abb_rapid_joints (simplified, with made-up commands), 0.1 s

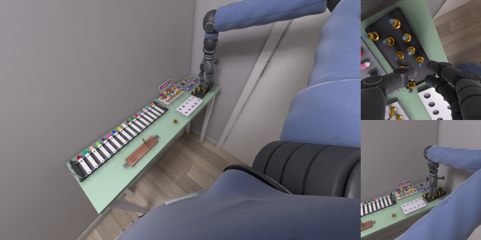R joints 129 55 -138 103 -73 18 -48, 722 -500 79, -3 -1 -100, -100 2 3, 17, tips 0 -21 177, 15 19 178, -15 19 178. Torso joints 601. Base. Camera 125 -39 572, 58 -27 -77, -42 -91 0
MoveAbsJ [128.5,54.8,-137.9,102.7,-72.6,17.5,-47.6], v10, fine, tool0;
g_MoveTo 17.2;
Set_thumb [0.0,-21.0,176.8];
Set_index [15.2,18.7,178.1];
Set_middle [-15.2,18.7,178.1];
Set_torso [600.7];
Set_base [0.0,0.0,0.0];

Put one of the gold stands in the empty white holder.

MoveAbsJ [127.7,55.1,-137.0,102.4,-73.0,17.2,-48.6], v40, fine, tool0;
g_MoveTo 16.9;
Set_thumb [0.0,-20.1,177.0];
Set_index [15.2,18.9,178.5];
Set_middle [-15.2,18.9,178.5];
